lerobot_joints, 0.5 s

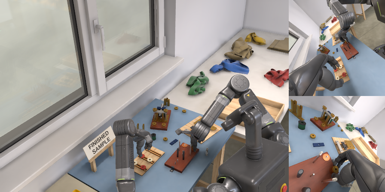R joints 134 13 -109 119 92 -98 146, 420 -61 37, 1 0 -100, 68 -73 1, 22, tips 13 27 124, 24 64 125, 6 63 125, -10 43 57, -22 42 53. L joints 107 60 -57 97 119 -95 -27, 451 256 191, 0 0 -100, -25 97 0, 39, tips 15 -20 125, 24 -74 125, 7 -74 126, -10 -40 66, -22 -39 59. Torso joints 159. Base. Camera -361 931 1167, 64 -54 -54, -67 -75 -4
{"right_j1.pos": 133.5, "right_j2.pos": 12.9, "right_j3.pos": -108.9, "right_j4.pos": 119.1, "right_j5.pos": 91.9, "right_j6.pos": -97.5, "right_j7.pos": 146.3, "right_grip.pos": 23, "right_thumb_x.pos": 13.5, "right_thumb_y.pos": 26.8, "right_thumb_z.pos": 124.4, "right_index_x.pos": 24.2, "right_index_y.pos": 63.6, "right_index_z.pos": 124.6, "right_middle_x.pos": 5.5, "right_middle_y.pos": 63.3, "right_middle_z.pos": 125.4, "right_ring_x.pos": -9.7, "right_ring_y.pos": 42.8, "right_ring_z.pos": 56.7, "right_little_x.pos": -22.4, "right_little_y.pos": 41.8, "right_little_z.pos": 53.2, "left_j1.pos": 106.7, "left_j2.pos": 60.2, "left_j3.pos": -57.0, "left_j4.pos": 97.1, "left_j5.pos": 118.8, "left_j6.pos": -94.9, "left_j7.pos": -27.2, "left_grip.pos": 41, "left_thumb_x.pos": 15.1, "left_thumb_y.pos": -19.9, "left_thumb_z.pos": 124.9, "left_index_x.pos": 23.8, "left_index_y.pos": -73.7, "left_index_z.pos": 125.5, "left_middle_x.pos": 6.6, "left_middle_y.pos": -74.2, "left_middle_z.pos": 125.6, "left_ring_x.pos": -9.8, "left_ring_y.pos": -40.2, "left_ring_z.pos": 65.7, "left_little_x.pos": -21.6, "left_little_y.pos": -39.1, "left_little_z.pos": 59.3, "t1.pos": 159.3, "forward.pos": 0.0, "left.pos": 0.0, "turn_left.pos": 0.0}

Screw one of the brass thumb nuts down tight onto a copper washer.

{"right_j1.pos": 132.5, "right_j2.pos": 25.6, "right_j3.pos": -108.0, "right_j4.pos": 131.2, "right_j5.pos": 73.9, "right_j6.pos": -83.4, "right_j7.pos": 115.8, "right_grip.pos": 28, "right_thumb_x.pos": 14.7, "right_thumb_y.pos": 25.6, "right_thumb_z.pos": 124.4, "right_index_x.pos": 24.4, "right_index_y.pos": 65.9, "right_index_z.pos": 124.8, "right_middle_x.pos": 5.6, "right_middle_y.pos": 68.9, "right_middle_z.pos": 125.5, "right_ring_x.pos": -9.6, "right_ring_y.pos": 41.7, "right_ring_z.pos": 57.9, "right_little_x.pos": -21.5, "right_little_y.pos": 39.9, "right_little_z.pos": 54.4, "left_j1.pos": 106.7, "left_j2.pos": 60.2, "left_j3.pos": -56.9, "left_j4.pos": 97.2, "left_j5.pos": 118.8, "left_j6.pos": -94.9, "left_j7.pos": -27.2, "left_grip.pos": 41, "left_thumb_x.pos": 14.9, "left_thumb_y.pos": -19.9, "left_thumb_z.pos": 125.0, "left_index_x.pos": 23.8, "left_index_y.pos": -73.8, "left_index_z.pos": 125.5, "left_middle_x.pos": 6.6, "left_middle_y.pos": -74.3, "left_middle_z.pos": 125.6, "left_ring_x.pos": -9.8, "left_ring_y.pos": -40.1, "left_ring_z.pos": 65.2, "left_little_x.pos": -21.5, "left_little_y.pos": -39.3, "left_little_z.pos": 59.5, "t1.pos": 159.2, "forward.pos": 0.0, "left.pos": 0.0, "turn_left.pos": 0.0}
